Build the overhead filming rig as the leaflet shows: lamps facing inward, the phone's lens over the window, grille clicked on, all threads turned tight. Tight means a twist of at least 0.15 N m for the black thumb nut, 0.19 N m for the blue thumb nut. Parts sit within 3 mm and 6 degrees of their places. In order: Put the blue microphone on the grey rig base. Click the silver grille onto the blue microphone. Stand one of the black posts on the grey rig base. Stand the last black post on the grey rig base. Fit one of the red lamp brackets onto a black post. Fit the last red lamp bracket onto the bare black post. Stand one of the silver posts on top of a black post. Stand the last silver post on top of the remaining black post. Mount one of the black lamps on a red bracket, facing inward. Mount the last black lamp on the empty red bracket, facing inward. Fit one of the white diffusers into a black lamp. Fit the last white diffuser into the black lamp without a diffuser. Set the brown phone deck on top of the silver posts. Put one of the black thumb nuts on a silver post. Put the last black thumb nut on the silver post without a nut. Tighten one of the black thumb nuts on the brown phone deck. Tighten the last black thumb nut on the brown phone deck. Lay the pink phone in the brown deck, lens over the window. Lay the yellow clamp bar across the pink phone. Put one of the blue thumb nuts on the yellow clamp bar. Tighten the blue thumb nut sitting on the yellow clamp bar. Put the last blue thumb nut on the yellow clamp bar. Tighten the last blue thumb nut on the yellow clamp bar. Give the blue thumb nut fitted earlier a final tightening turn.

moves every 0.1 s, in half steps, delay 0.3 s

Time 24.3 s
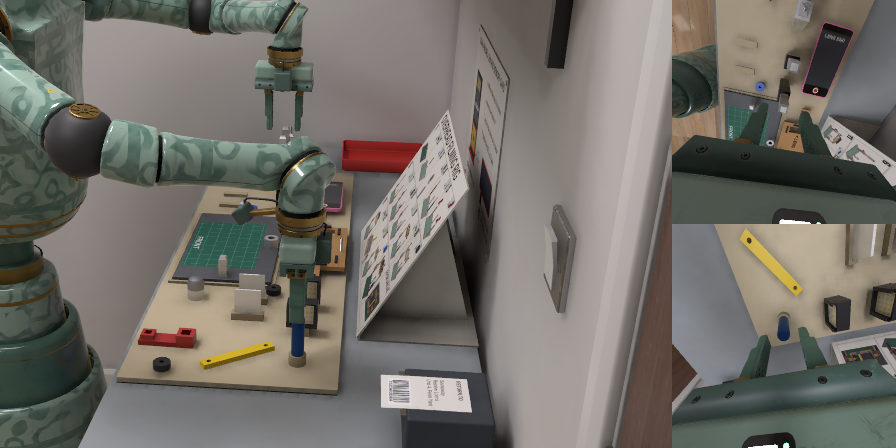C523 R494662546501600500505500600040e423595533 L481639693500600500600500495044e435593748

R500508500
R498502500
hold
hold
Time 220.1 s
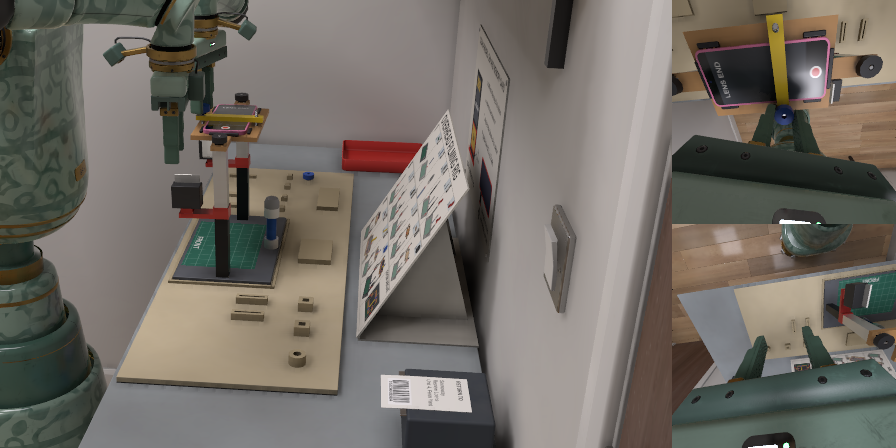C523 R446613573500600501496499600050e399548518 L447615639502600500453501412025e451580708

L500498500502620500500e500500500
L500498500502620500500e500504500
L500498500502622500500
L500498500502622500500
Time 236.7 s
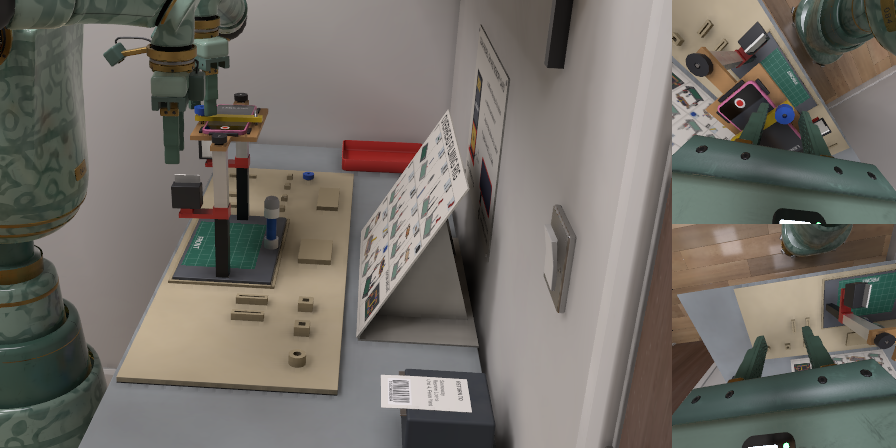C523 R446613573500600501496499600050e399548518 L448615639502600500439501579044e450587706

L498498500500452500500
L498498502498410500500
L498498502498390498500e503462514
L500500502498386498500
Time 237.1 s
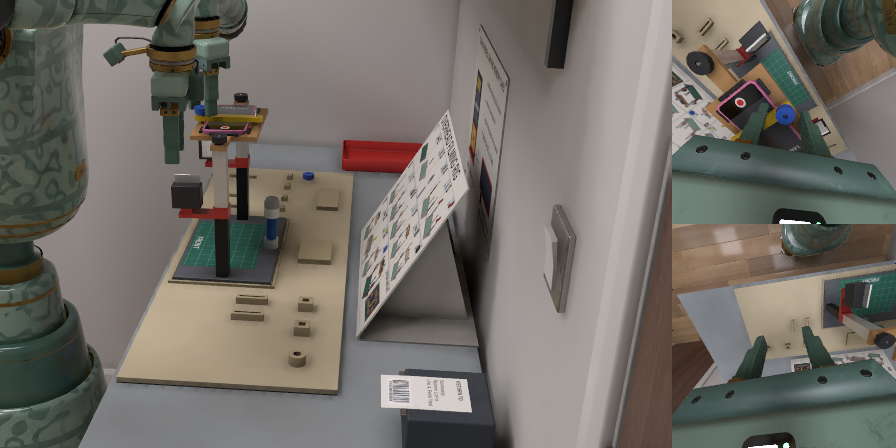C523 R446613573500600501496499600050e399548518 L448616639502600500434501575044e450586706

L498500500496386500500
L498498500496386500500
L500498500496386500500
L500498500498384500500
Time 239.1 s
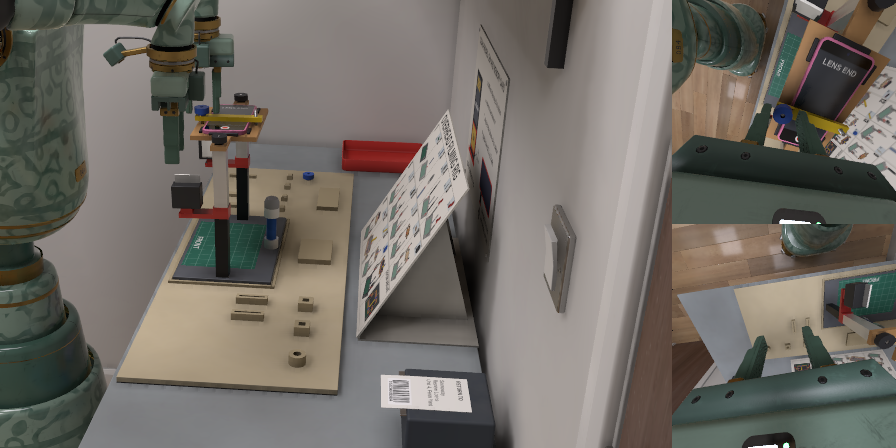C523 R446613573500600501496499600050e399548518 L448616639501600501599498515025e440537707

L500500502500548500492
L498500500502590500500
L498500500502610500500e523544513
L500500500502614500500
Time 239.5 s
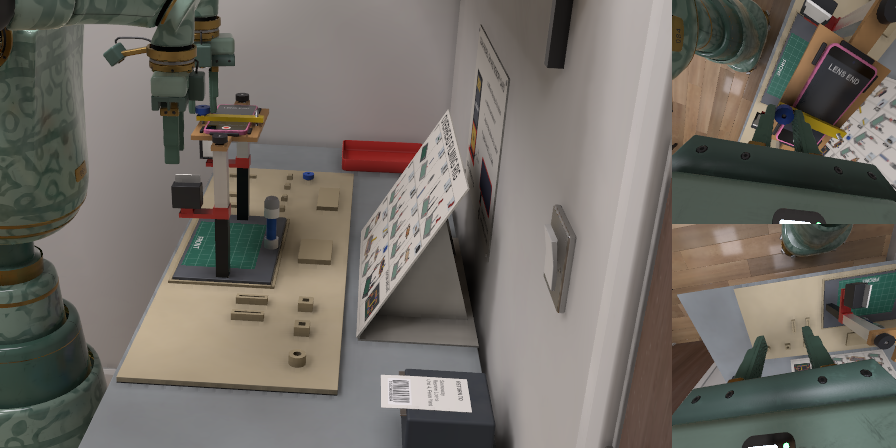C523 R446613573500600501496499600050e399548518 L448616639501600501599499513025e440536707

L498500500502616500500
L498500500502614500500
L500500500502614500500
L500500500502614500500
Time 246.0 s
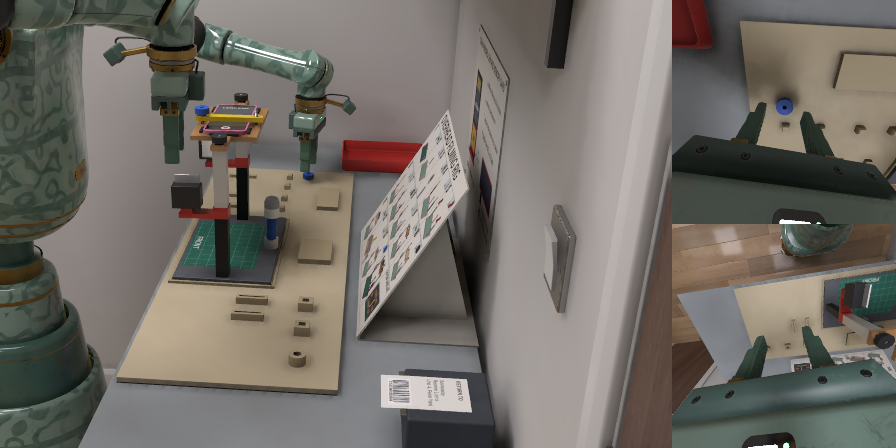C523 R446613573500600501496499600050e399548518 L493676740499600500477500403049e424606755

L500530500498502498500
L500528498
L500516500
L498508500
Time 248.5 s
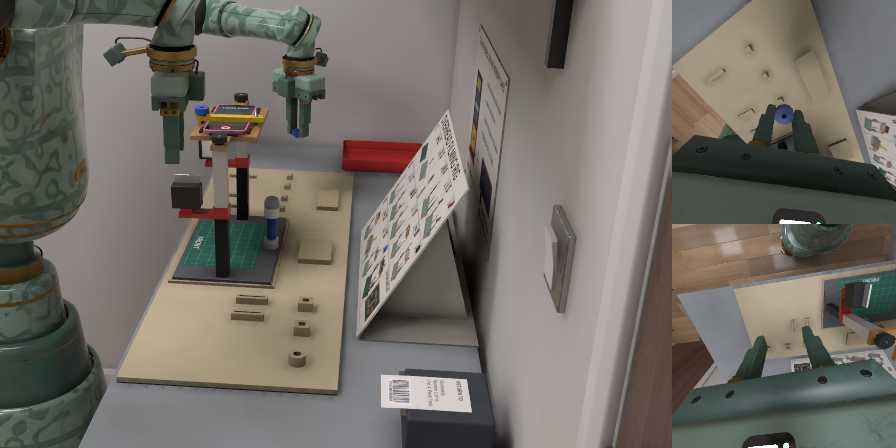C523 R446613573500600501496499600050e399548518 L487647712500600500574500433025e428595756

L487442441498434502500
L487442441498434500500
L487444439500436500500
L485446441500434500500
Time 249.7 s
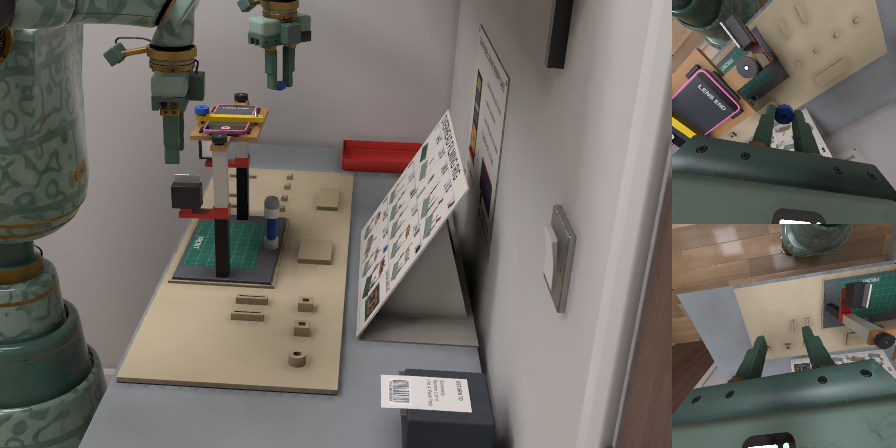C523 R446613573500600501496499600050e399548518 L479612674501600500574499567025e442563738

L482490431498424500500
L485490433498426498500
L485490433498426498500
L485492433496426500500
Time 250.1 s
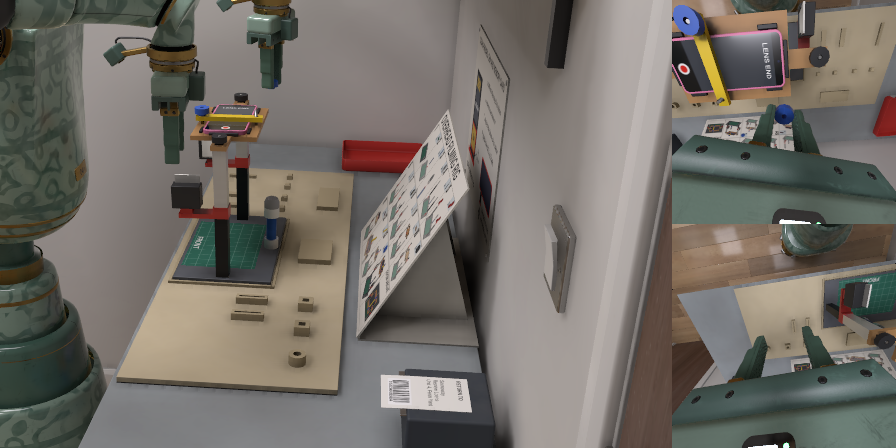C523 R446613573500600501496499600050e399548518 L476609659501600501528499596025e444553726

L485498437496430500500
L487504447498440498500
L490510462498458498500
L493514478498476500500
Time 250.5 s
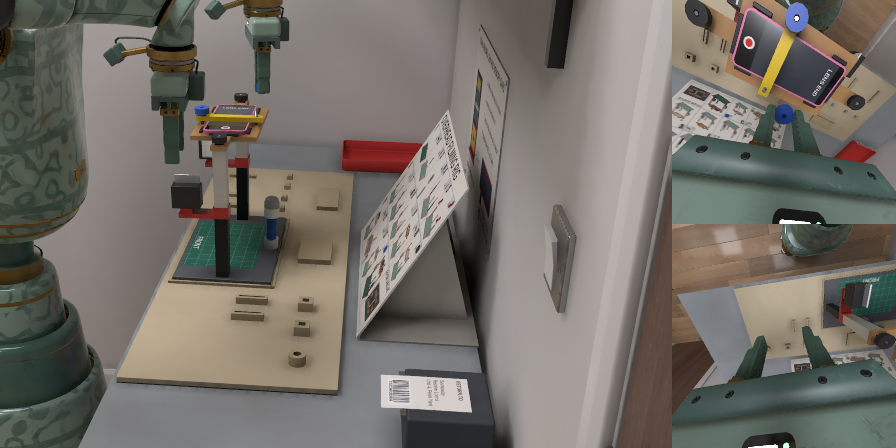C523 R446613573500600501496499600050e399548518 L473607645501600500474500597024e444545713

L497510490498488500500
hold
hold
hold
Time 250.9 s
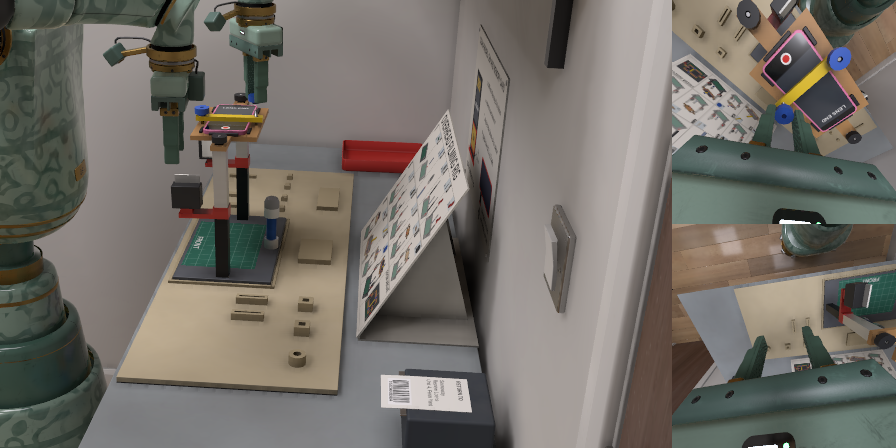C523 R446613573500600501496499600050e399548518 L471610638502600500448501586024e443542705

L498504502500480500500
L498510502500458498500
L498510502500450498500
L498508502500448500500
L498506500498448500500
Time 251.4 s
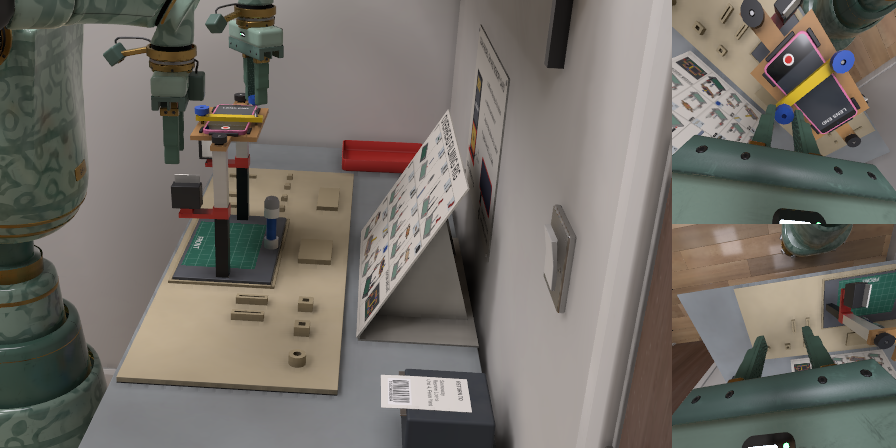C523 R446613573500600501496499600050e399548518 L471610638502600500443501582024e443542704

L500506500498448500500
L498510502498448500500
L498510502500452500500
L498506500500470500500
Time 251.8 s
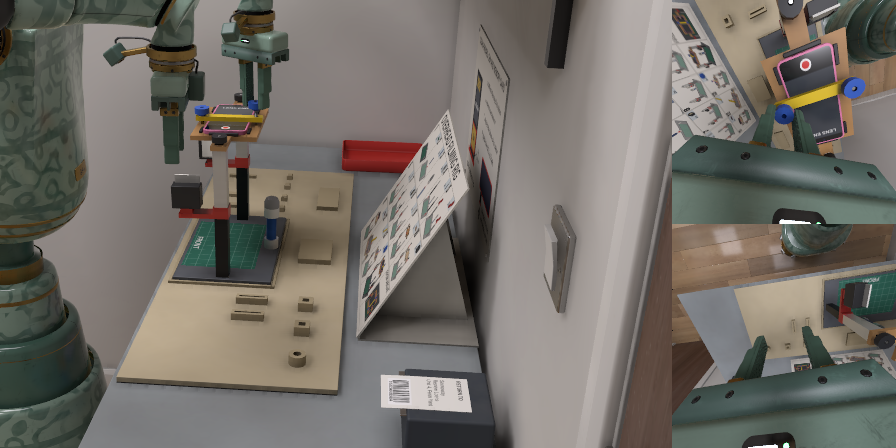C523 R446613573500600501496499600050e399548518 L471612638502600500416502555024e442539702

hold
hold
hold
L500502500502550500504
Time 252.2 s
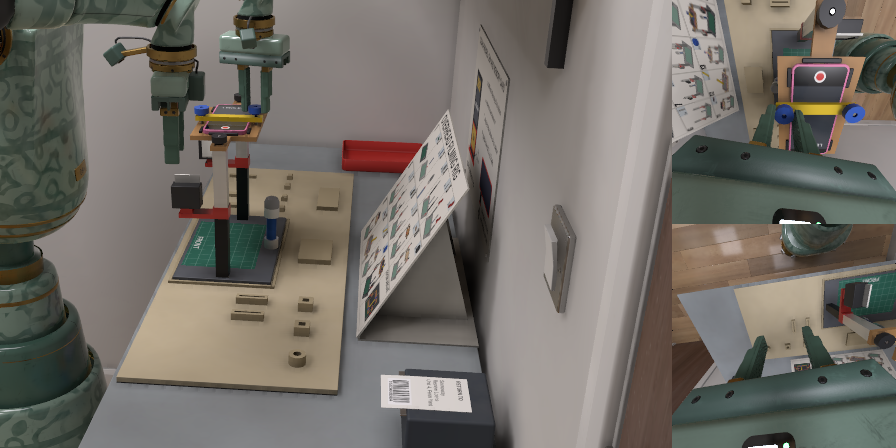C523 R446613573500600501496499600050e399548518 L471614638502600501403502525024e440536700

L500502500502600500500
L500502500502620500500
L498502498502622500500
L498502498504622500500
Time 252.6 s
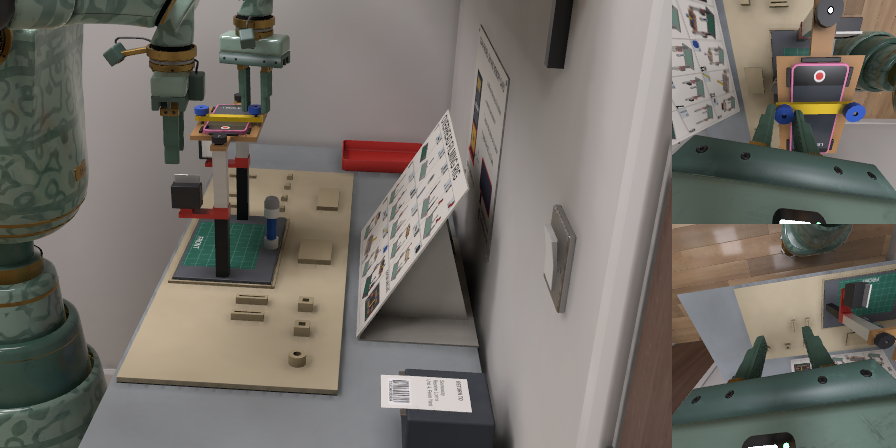C523 R446613573500600501496499600050e399548518 L471614638502600501407502538024e441538701

L498502498504622500500
L498502500502622502500
L498502498504622502500
L498502498504622500500
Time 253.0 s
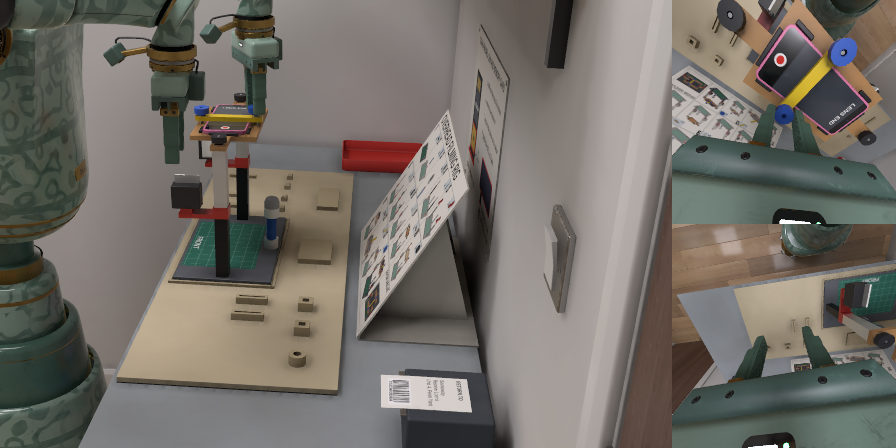C523 R446613573500600501496499600050e399548518 L471614638503600501470500595025e445547705

L496502500504624500500
L496502500504624502500
L498502500504622502500e510556497
L498502500504622502500
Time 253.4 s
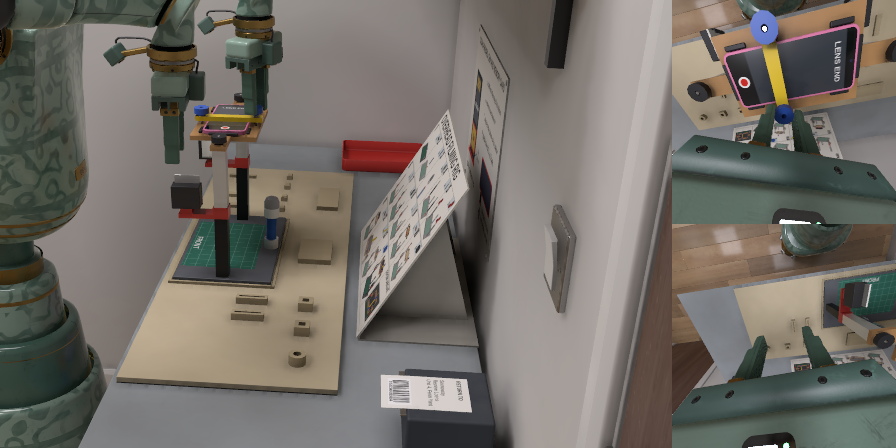C523 R446613573500600501496499600050e399548518 L471614637503600500555498583025e448556707

L496502500502622500500
L496500500502622500500
L496502502504622500500
L498502502504622502500e501548490
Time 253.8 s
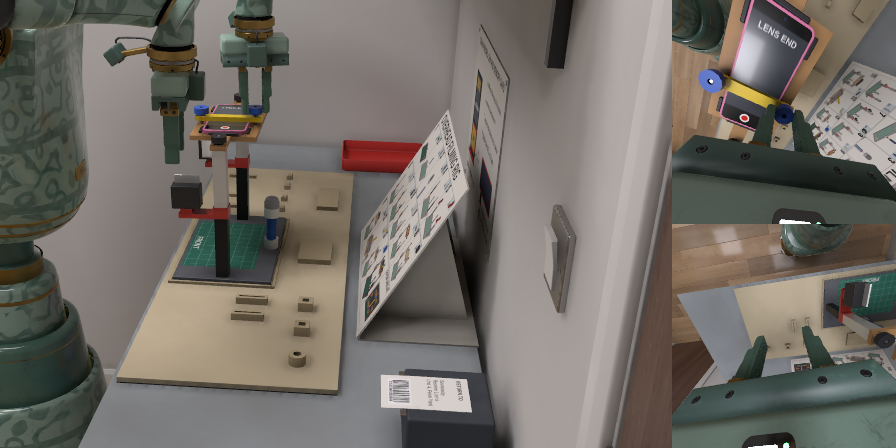C523 R446613573500600501496499600050e399547518 L471614637502600501600498508025e450567707

L498502500504622502500
L498502500504624502500
L498500502502624500500e498526496
L498500502502622500500e498514500
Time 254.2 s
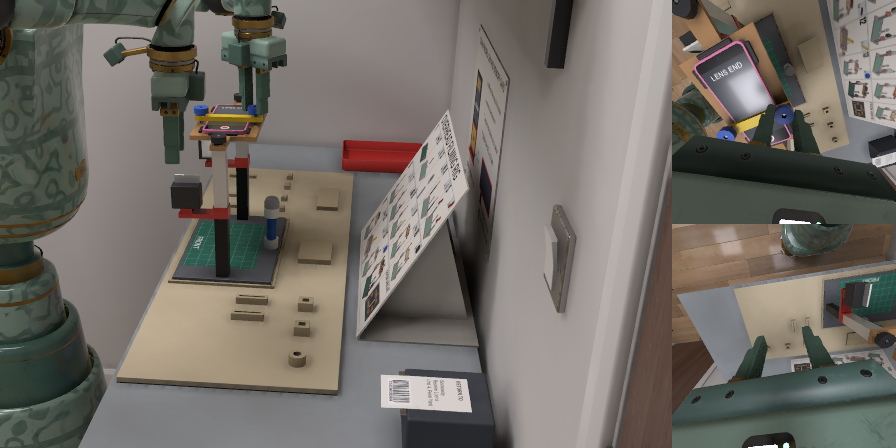C523 R446613573500600501496499600050e399548518 L470614638502600500569499428025e451576706

L498500502504622500500e500502500
L498500500504620500500e500500498
L500500500504620500500e500498500
L500500500504622500500e500500500
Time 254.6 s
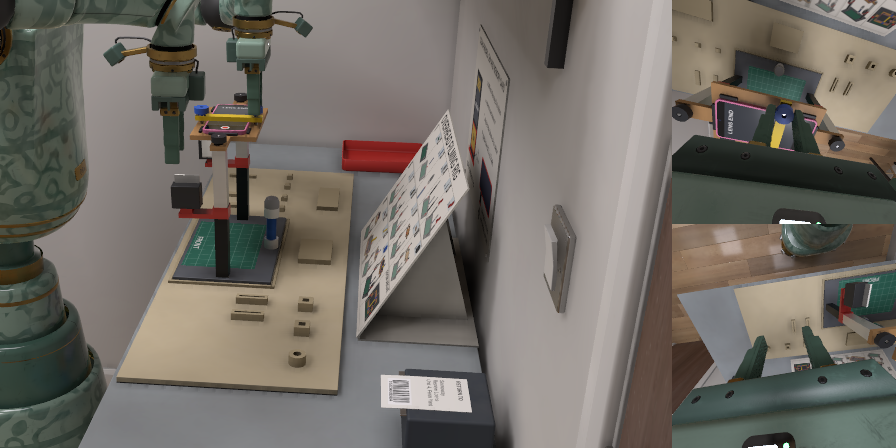C523 R446613573500600501496499600050e399547518 L470614638502600500486500401025e451582704

L500500500504622502500e500500500
L500500500504622502500e500502496
L500500500504620500500
L498500500504620500500
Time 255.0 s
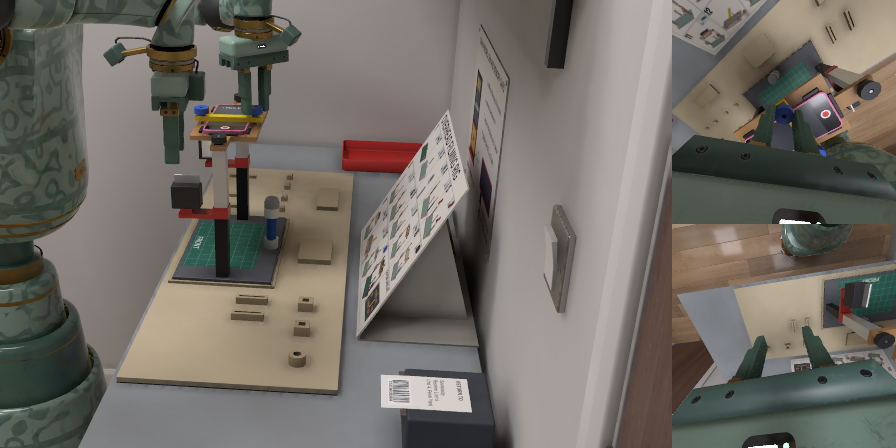C523 R446613573500600501496499600050e399548518 L471614638503600500414502449025e451582704

L498500500504614500500
L500500500502572500500
L500500500500526502500
hold
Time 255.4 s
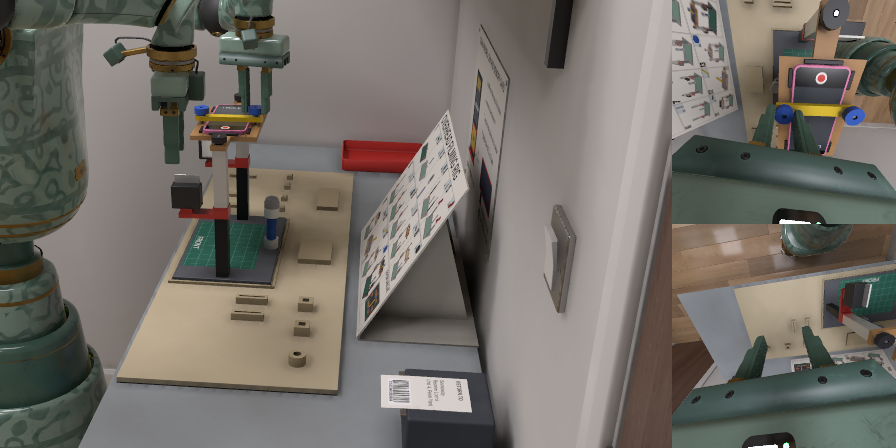C523 R446613573500600501496499600050e399548518 L471615638502600501406502535025e450585703

L498500500500500500500
L498500500500500500519
hold
hold
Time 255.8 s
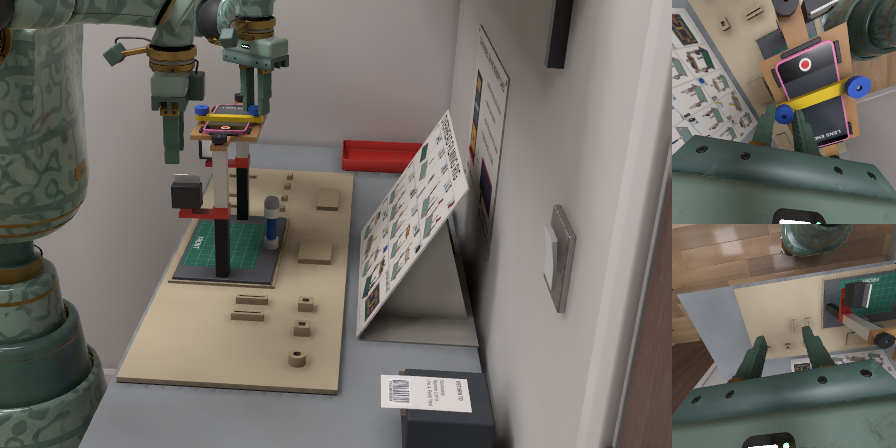C523 R446613573500600501496499600050e399547518 L471615638502600500422501563025e450587701

hold
L498500500500492500500
L498500500498450498500
L498498500498406498500
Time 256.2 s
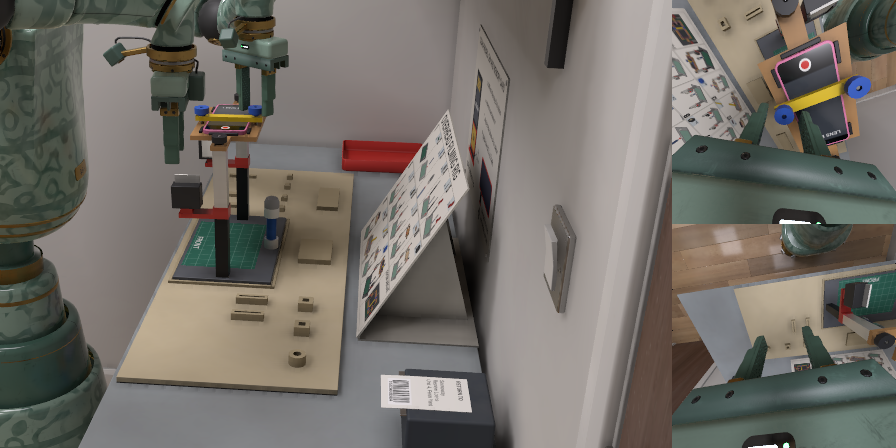C523 R446613573500600501496499600050e399548518 L471615638502600500422501563044e450588701

L498496500498384500500e505462512
L500498500496378500500
L498500500496378500500
L498498502496380498500
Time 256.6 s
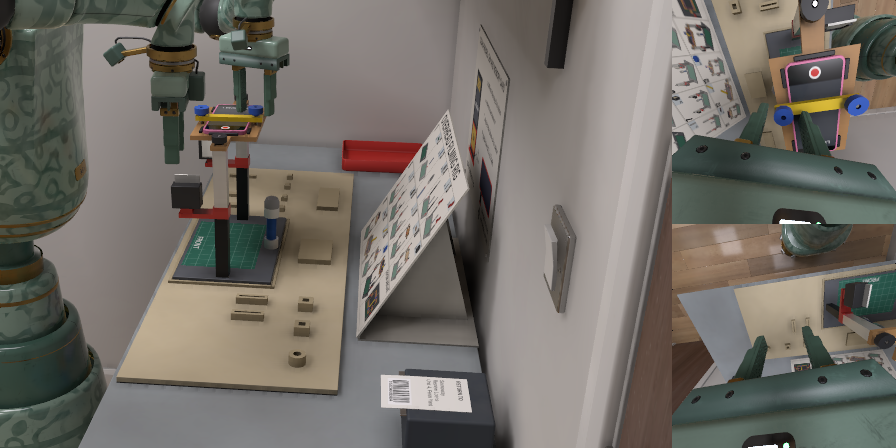C523 R446613573500600501496499600050e399548518 L471615638502600501405502532044e450584703

L498498502496380498500
L498498500496380500500
L500498500496380500500
L500498500496378500500
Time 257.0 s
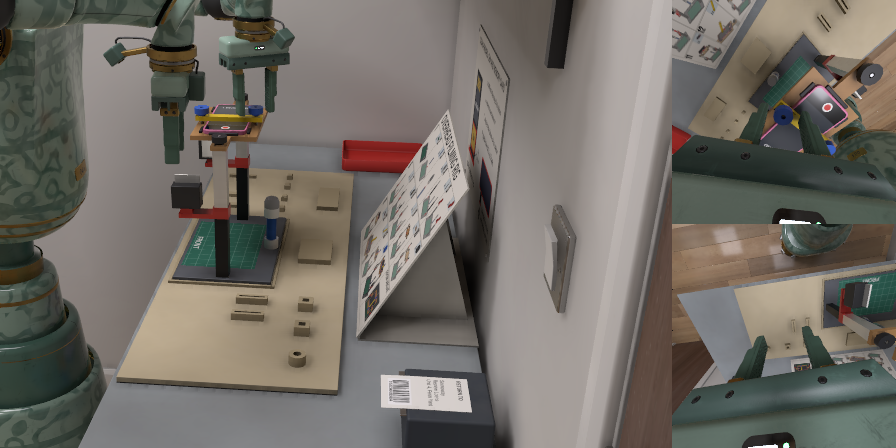C523 R446613573500600501496499600050e399548518 L471615638502600501416502446044e451575706

L498498500496378500500
L498498500496380500500
L500498500498380500500
L500498500498380500500
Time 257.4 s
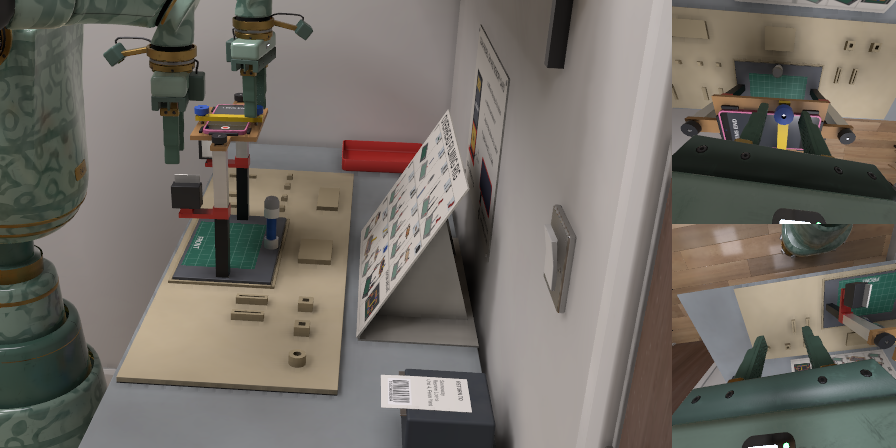C523 R446613573500600501496499600050e399548518 L471615638502600500490501401044e450565707

L498498500496380500500
L498498500496380500500
L500498500496380500500
L500498500498380500500
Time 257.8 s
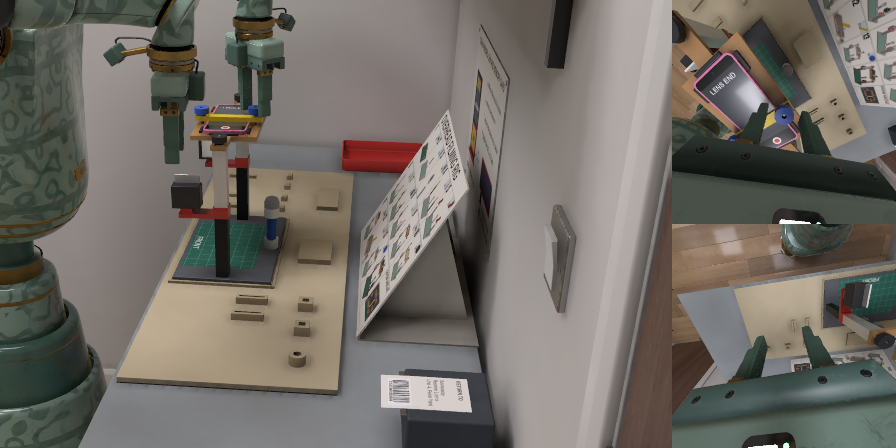C523 R446613573500600501496499600050e399548518 L471615638502600501571499430044e448556707

L498498500498380500500
L500498500496380500500
L500498500496380500500
L500498502496380500500e485470487
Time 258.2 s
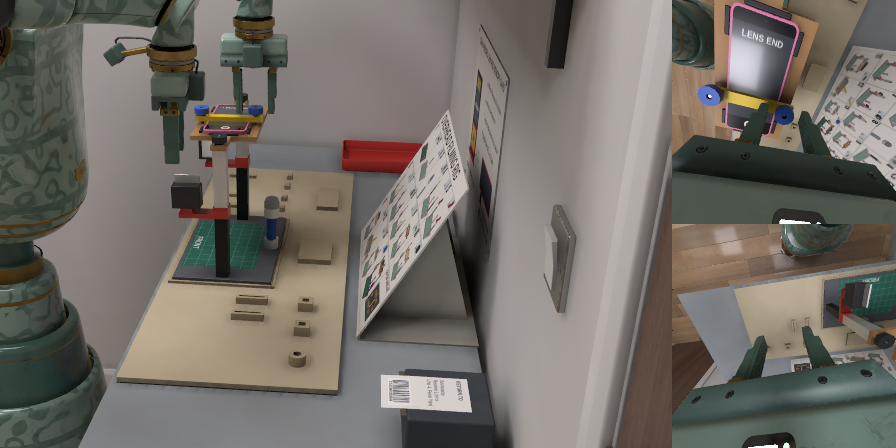C523 R446613573500600501496499600050e399548518 L471615638502600501599498511044e445547705

L500498502498380500500e494488494
L498500502498380500500e498498500
L498500500496378500500e500500500
L500498500496378498500e500500502
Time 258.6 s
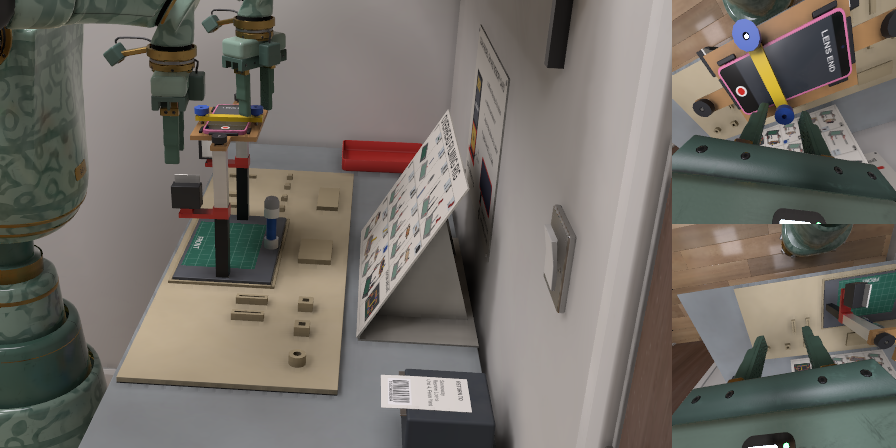C523 R446613573500600501496499600050e399547518 L471615638502600500553499584044e442539702

L500498500496380498500e500500502
L498500500496380500500
L498500502496378500500
L498498502498386500476
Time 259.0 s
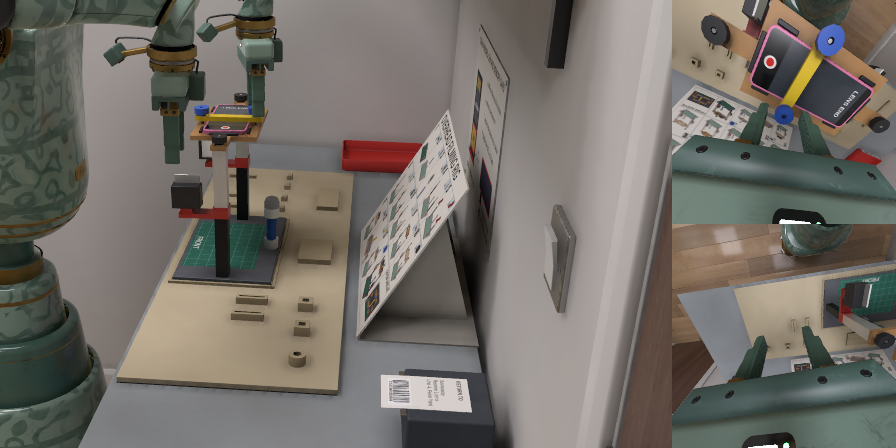C523 R446613573500600501496499600050e399548518 L471615638503600501467500595044e442539702

L498498500498430500500
L500498500498474500500
hold
L500498500500508500500
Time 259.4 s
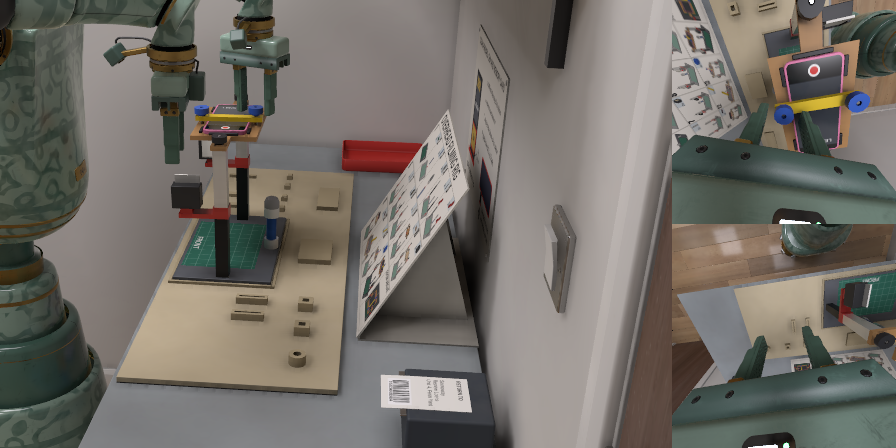C523 R446613573500600501496499600050e399548518 L471615638502600501407502536044e438533698

L498500500502550500492
L498500500502596500500
L500500502504618500500
L500500500504622500500
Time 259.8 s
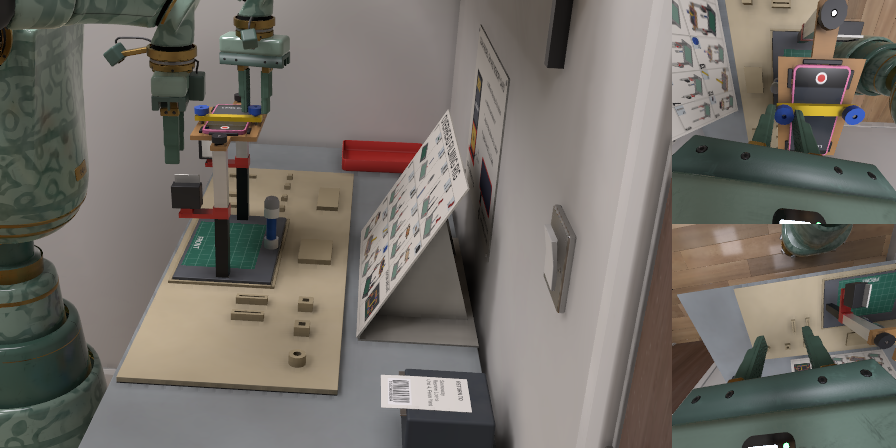C523 R446613573500600501496499600050e399548518 L471615638502600500404502526025e438533697

L500500500502620500500
L498500500502620500500
L498500500504620500500
L498500500504620500500
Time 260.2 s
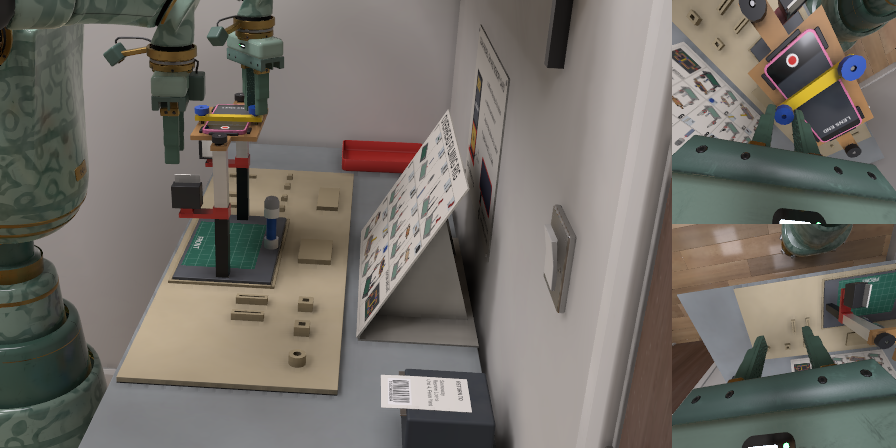C523 R446613573500600501496499600050e399548518 L471615638503600501451501587025e443541703

L498500500504620502500
L498500500504622502500
L498500500502622502500
L498500500502620500500
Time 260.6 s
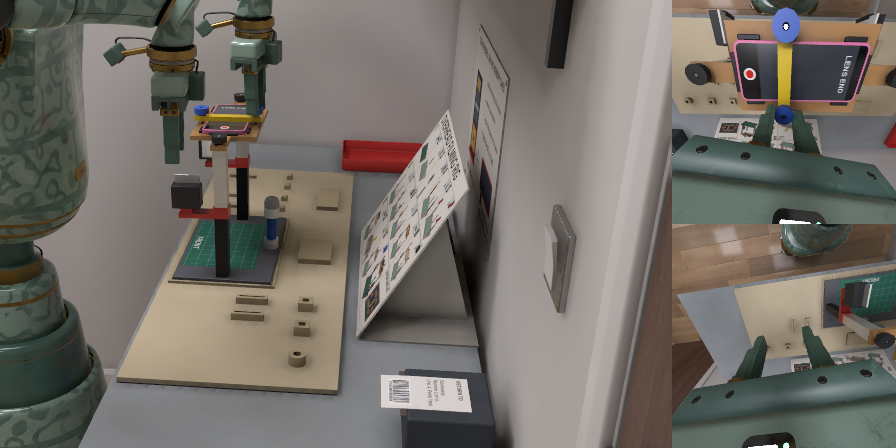C523 R446613573500600501496499600050e399548518 L471615638503600500536499593025e447550706

L498500500502620500500
L498500498504620500500
L498500498504622500500
L498500500504622502500
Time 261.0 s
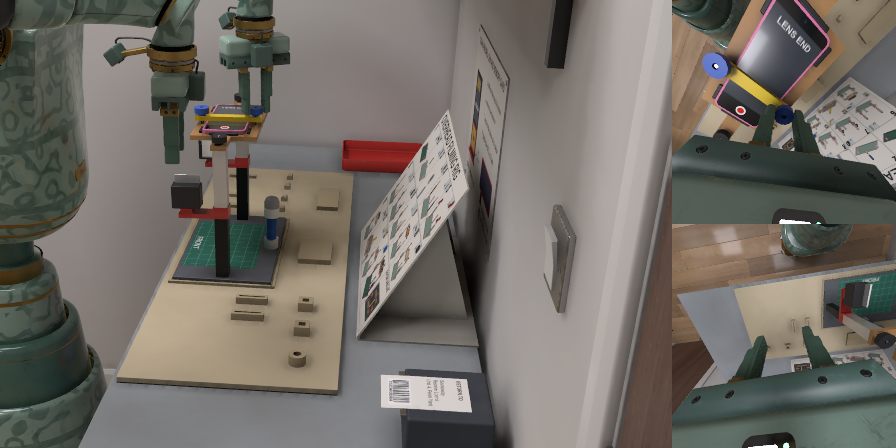C523 R446613573500600501496499600050e399548518 L471615638502600500595498530025e449560708

L498500500504620502500
L498500500502620500500e502548494
L496500500502620500500
L496500500504622500500
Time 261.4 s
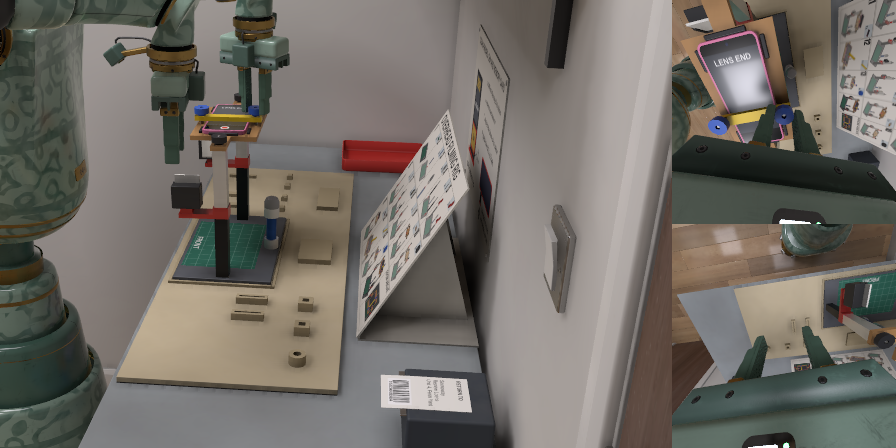C523 R446613573500600501496499600050e399548518 L471615638502600501583499444025e451569707

L498500500504622500500
L498500500504620500500e499526490
L498500500502620500500e500510498
L498500500502620500500e500504500
